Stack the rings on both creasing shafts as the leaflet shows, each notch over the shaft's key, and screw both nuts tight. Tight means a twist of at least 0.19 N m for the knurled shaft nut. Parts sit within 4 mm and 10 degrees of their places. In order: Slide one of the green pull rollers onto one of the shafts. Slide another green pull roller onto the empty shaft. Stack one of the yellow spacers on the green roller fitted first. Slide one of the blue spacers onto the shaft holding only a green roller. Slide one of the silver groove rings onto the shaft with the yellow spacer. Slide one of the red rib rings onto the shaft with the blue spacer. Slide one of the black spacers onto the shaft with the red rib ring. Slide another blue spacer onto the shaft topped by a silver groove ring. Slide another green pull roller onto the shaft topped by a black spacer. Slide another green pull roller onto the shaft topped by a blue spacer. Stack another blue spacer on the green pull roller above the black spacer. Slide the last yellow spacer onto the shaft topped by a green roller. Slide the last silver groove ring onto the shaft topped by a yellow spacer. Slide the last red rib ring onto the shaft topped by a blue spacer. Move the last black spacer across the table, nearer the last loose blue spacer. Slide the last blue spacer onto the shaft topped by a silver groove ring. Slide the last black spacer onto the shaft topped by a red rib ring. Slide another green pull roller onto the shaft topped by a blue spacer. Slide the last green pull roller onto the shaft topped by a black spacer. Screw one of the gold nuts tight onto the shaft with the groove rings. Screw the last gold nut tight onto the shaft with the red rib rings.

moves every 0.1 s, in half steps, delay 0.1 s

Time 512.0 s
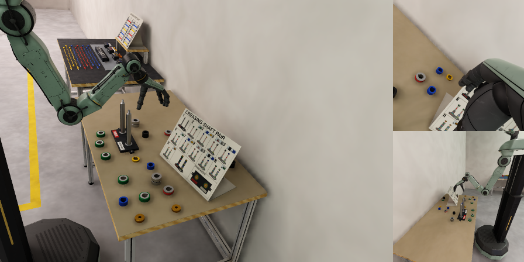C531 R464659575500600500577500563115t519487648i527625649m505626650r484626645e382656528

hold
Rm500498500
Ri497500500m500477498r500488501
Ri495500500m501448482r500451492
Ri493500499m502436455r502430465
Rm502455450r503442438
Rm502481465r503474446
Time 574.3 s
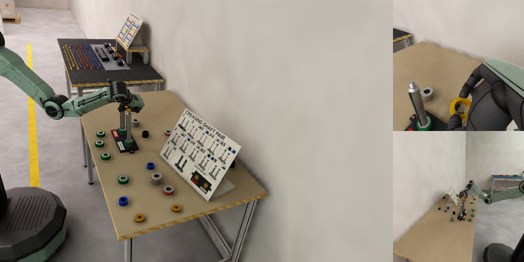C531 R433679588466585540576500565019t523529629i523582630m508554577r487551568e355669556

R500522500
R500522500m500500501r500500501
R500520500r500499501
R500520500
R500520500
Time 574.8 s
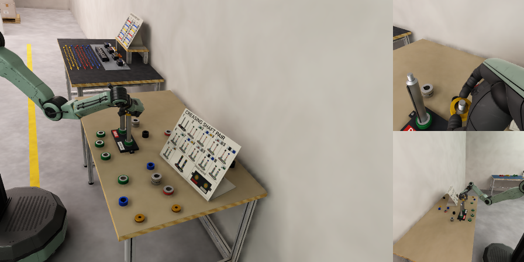C531 R433685588466585540576500565020t523529629i523583630m508554577r487551569e353671556

R500526500
R500534500
R500550500
R500566500
R498578502
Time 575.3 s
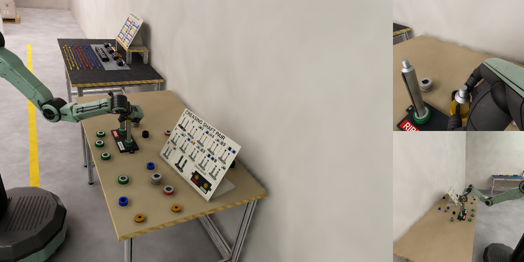C531 R433697588466585540576500565020t523529629i523583630m508554577r487551569e351674557

R500586502t500504499i501495498
R500590500t500505499i501494498m500500499r500501499
R498588500i501493497
R500576500t501506498
R500560500t500507498i501492497
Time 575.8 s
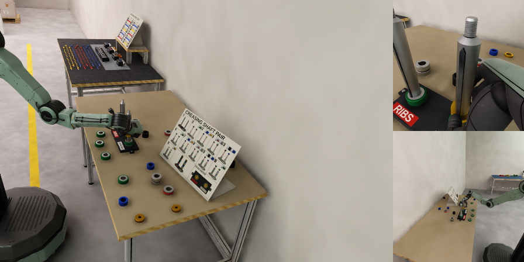C531 R433720589465585540576500565018t523530629i523581630m508554576r487552568e348677558

R498540498
R498522498i501493498r500500499
R500510500i501492498
Rt499507498
R500506500i501491497
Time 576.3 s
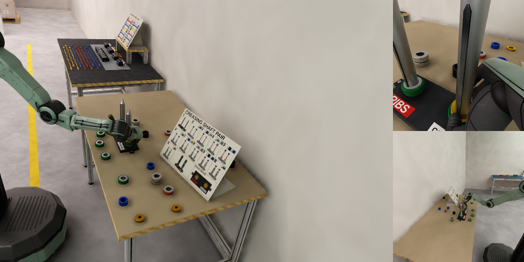C531 R433726588466585540576500565018t524531628i523582630m508554576r487552567e348677558

hold
Ri501492497
Rt499504502i500496505
Rt499493515i498512517m500499503r500499502
Rt494474521i496532519m500500507r500498506
Rt494461515i496543512m500500507r500497508
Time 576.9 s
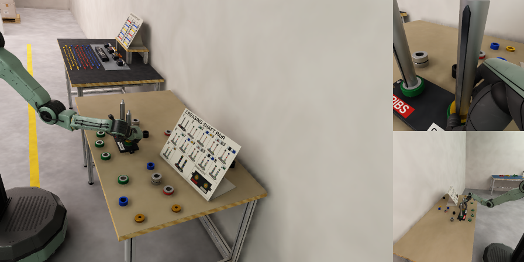C531 R433724588467585540576499565021t524526639i523580640m508553578r487551568e348676557

Rt499466504i497541504m500500507r500497508
Rt500482498m500500506r500499507
Rt500493498i501504499m500499505
Rm500499504
Rt499502501i500498501m500499503
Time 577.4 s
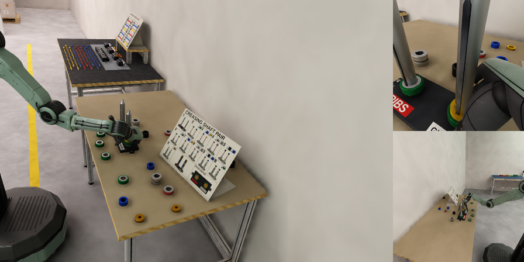C531 R433726588466585540576500565082t520487648i520624648m508553589r487548579e347677558

R505496494t500509501i500491501m500500501
R514490483t500512501i500488501
R523480470500504500500t500511501i500488501
R530472459500508500500i500490500
R520478464500516500500t500504498i500490500
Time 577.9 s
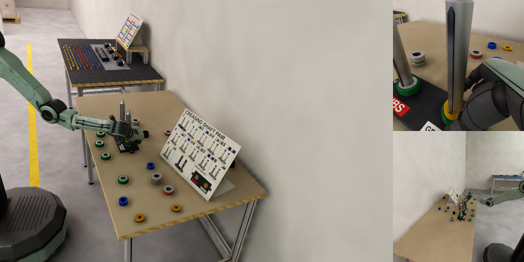C531 R436723584467585541577500563062t520500651i520611650m508553590r487548580e351672554

R498486482500524500500t500503498i500489500
R480494498500524500500t500506499i500495500
R477496504500522498500t500508500i500495500
R483500504498518500500t500510500i500496500
R487502505498512500500t500502500i500498500m500500499
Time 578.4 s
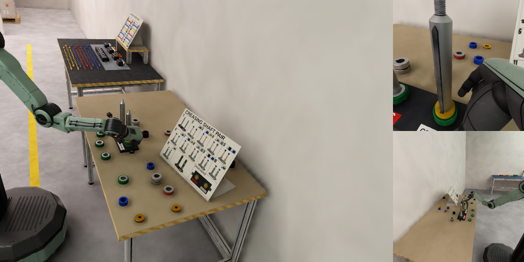C531 R435720581476585546589499546048t520509649i520599650m508553590r487548580e340683556

R494502503500506500500t500505500i500494500m500500498r500500499
Rt500501500i500499500m499500500r500500501
Rt500505500m500500501r500500501
R500500500500500500500t500505500i500497500m500499500r500500499
Rt500503500i500501500m501500500r500500499
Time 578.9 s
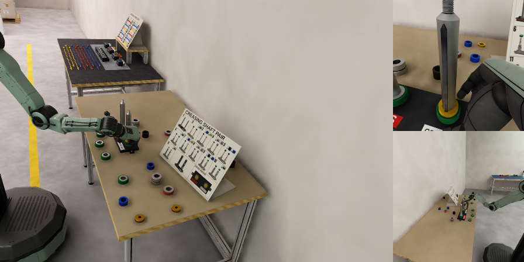C531 R434721581478585547590500543040t520515649i520595650m508553590r487548580e338684556

R500496502
R500488502r500500501e500490500
R500480500m499500500e498478500
R500470500e498468500
R498462500e500462500
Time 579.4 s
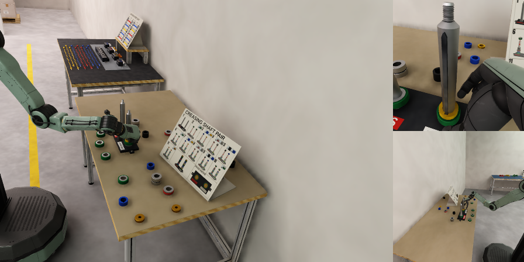C531 R434717581478585547591500543038t520517649i520596650m508552589r487548580e338680557

R500452500e500458500
R500448500e500458500
R500454500e500460500
R500460500e500462500
R500464500e500462500
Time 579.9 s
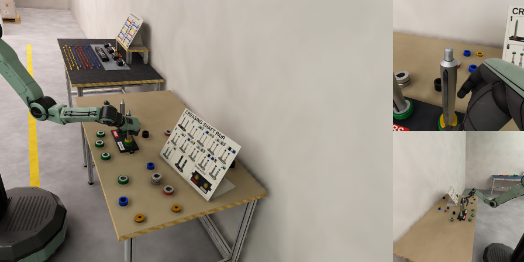C531 R434704581478586547591500543038t520517649i520596650m507552589r487548580e338669556

R500462500e500462500
R500462500e498462500
R500464500e498462500
R500462500e500462500
R500462500e500462500
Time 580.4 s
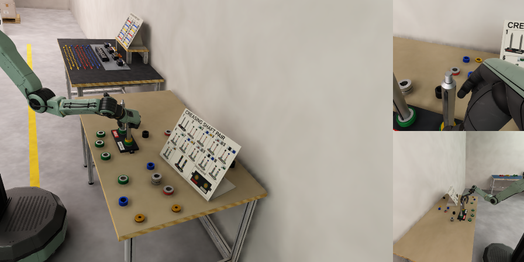C531 R434694581478586547591500543038t520517649i520596650m507552589r487548580e338658556

R500462500e498462500
R500460500e498460500
R500460500e500460500
R500462500e500462500
R500464500e498464500
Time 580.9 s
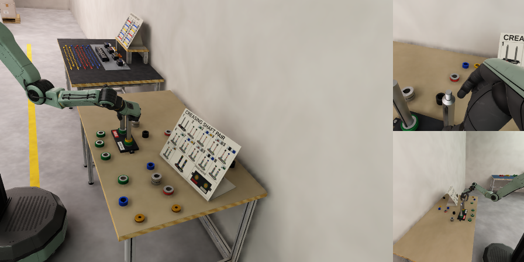C531 R434683581478586547591500543038t520517649i520596650m507552589r487548580e338648556

R500462500e498462500
R500462500e498460500
R500460500e498460500
R500460500e498462500
R500462500e498462500
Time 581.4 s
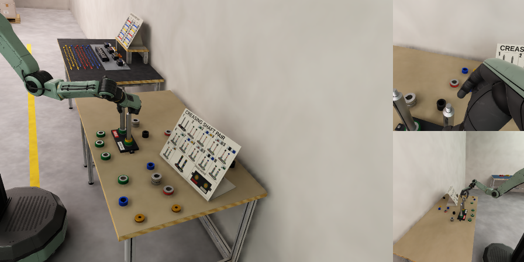C531 R434672581478586547591500542038t520517649i520596650m507552589r487548580e338637556

R500468500e498462500
R500476500e498462500
R500484500e498476500
Re498492500
hold
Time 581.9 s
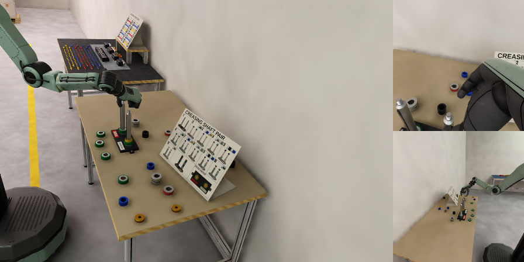C531 R434665581478585547590500543038t520517649i520596650m507552589r487548580e338629556

R500498500
hold
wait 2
B505500501
B513500502
B522500503
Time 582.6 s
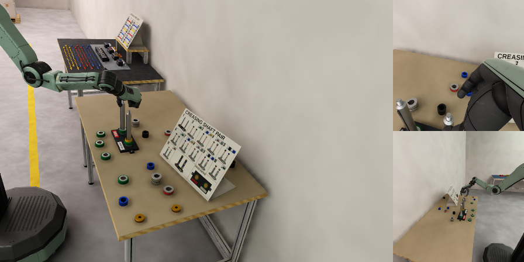C531 R435665582478586547590500543038t520517649i520596650m507552589r487548580e340629557

B531500504
B538500506
B544500507
B550500507
B555500508
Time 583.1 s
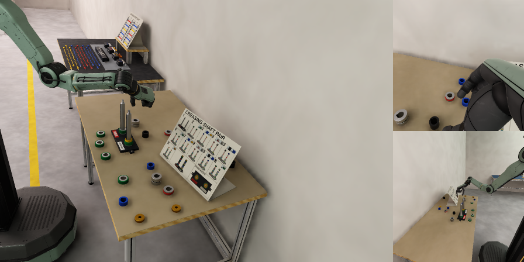C531 R455665589477585547590500544038t520517649i520596650m507552589r487548580e362629563

B558501509
B559501509
B560500507
B560500507
B558501509
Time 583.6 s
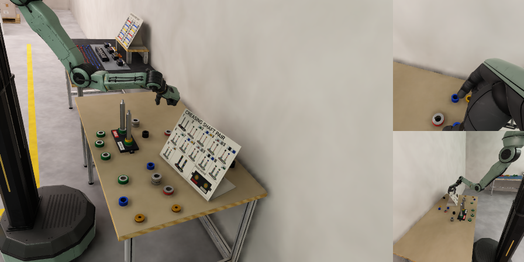C531 R486665602476586546588500547038t520517649i520596650m507552589r487548580e394629573

B555501509
B550500506
B545500505
B538500505
B530500505
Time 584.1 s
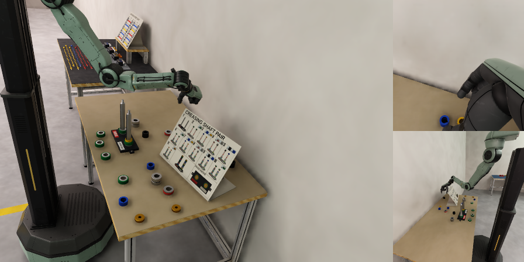C531 R513666614474585545587500550038t520517649i520596650m507552589r487548580e420629583

B522500503
B514500502
B506500501
hold
hold
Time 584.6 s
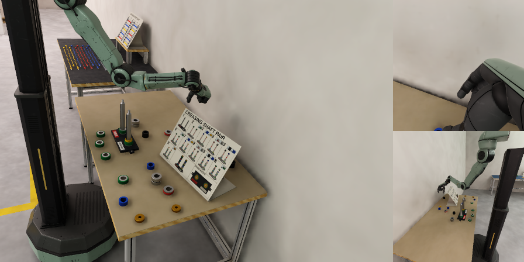C531 R521665618474585545586500551038t520517649i520596650m507552589r487548580e427629585

hold
hold
hold
R499512514496506498500
R495524528492512497500
